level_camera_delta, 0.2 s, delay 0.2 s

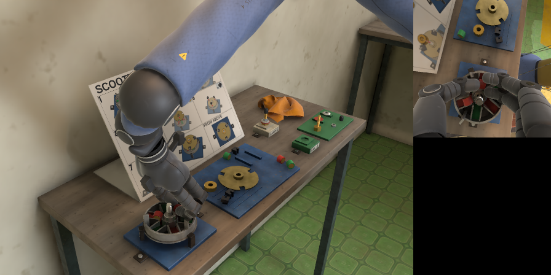R -55 576 681, 22 93 29, 83 -2 -56, 5, tips 0 -16 159, 15 9 159, -15 15 160. Base. Camera 642, 0 51 86, 100 -1 0

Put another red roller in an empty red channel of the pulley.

R500500500500500500502t500498500i500502500m500502500 B500500500
